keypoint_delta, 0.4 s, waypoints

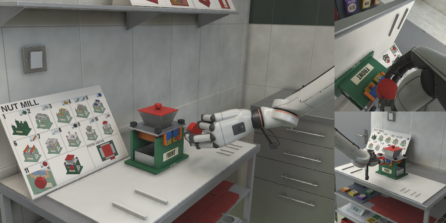R 110 376 1095, -67 17 72, -68 23 -70, 49, tips 21 32 176, 34 102 178, 8 103 178, -15 60 80, -31 59 72. Base. Camera 530, 0 27 96, 100 -2 0

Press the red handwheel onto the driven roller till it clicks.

R485546532462488472495493486t502530492i498484496m500485495r500500500l501500501 B500500500
